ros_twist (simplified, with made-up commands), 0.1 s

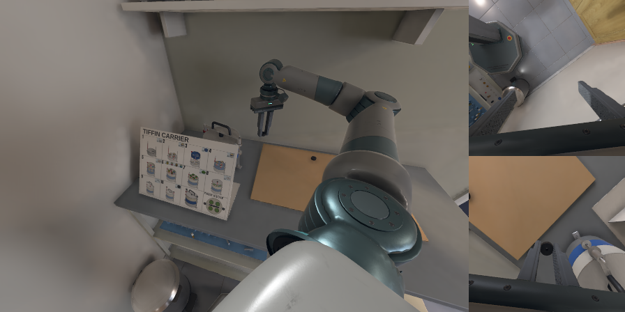R 458 -590 1058, 0 -1 -100, 43 90 -1, 24. L 199 553 1194, 0 0 -100, 0 100 0, 128. Base. Head -45 41. Camera 112 -60 1460, 53 -53 -66, -70 -71 0

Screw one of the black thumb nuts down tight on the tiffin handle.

right_twist: {linear: {x: 0.078, y: 0.140, z: 0.117}, angular: {x: 0.00, y: 0.00, z: 0.80}}
right_gripper: {position: 0.017}
left_twist: {linear: {x: 0.000, y: 0.000, z: 0.000}, angular: {x: 0.00, y: 0.00, z: 0.00}}
left_gripper: {position: 0.128}
cmd_vel: {linear: {x: 0.000, y: 0.000}, angular: {z: 0.00}}
head: {pan: 0.00, tilt: 0.00}
